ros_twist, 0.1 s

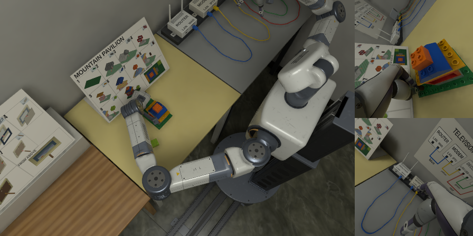R 401 -400 255, 0 0 -100, 100 0 0, 96, tips 15 -12 123, 21 106 124, 4 106 125, -13 107 122, -28 104 102. L 602 206 42, 28 4 -96, -14 99 0, 0, tips 14 -39 125, 17 -50 125, 6 -43 73, -10 -40 65, -22 -39 59. Base. Camera 148 585 1252, 21 -32 -92, -83 -56 0

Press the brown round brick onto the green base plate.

right_twist: {linear: {x: 0.000, y: 0.000, z: 0.000}, angular: {x: 0.00, y: 0.00, z: 0.00}}
right_gripper: {position: 0.096}
right_thumb: {thumb_x: 0.000, thumb_y: 0.000, thumb_z: 0.000}
right_index: {index_x: 0.000, index_y: 0.000, index_z: 0.000}
right_middle: {middle_x: 0.000, middle_y: 0.000, middle_z: 0.000}
right_ring: {ring_x: 0.000, ring_y: 0.000, ring_z: 0.000}
right_little: {little_x: 0.000, little_y: 0.000, little_z: 0.000}
left_twist: {linear: {x: 0.000, y: 0.003, z: 0.014}, angular: {x: 0.00, y: 0.00, z: 0.00}}
left_gripper: {position: 0.000}
left_thumb: {thumb_x: 0.010, thumb_y: -0.032, thumb_z: -0.020}
left_index: {index_x: 0.009, index_y: 0.036, index_z: -0.019}
left_middle: {middle_x: 0.000, middle_y: 0.011, middle_z: -0.022}
left_ring: {ring_x: -0.001, ring_y: 0.008, ring_z: -0.024}
left_little: {little_x: 0.007, little_y: -0.010, little_z: -0.021}
cmd_vel: {linear: {x: 0.000, y: 0.000}, angular: {z: 0.00}}
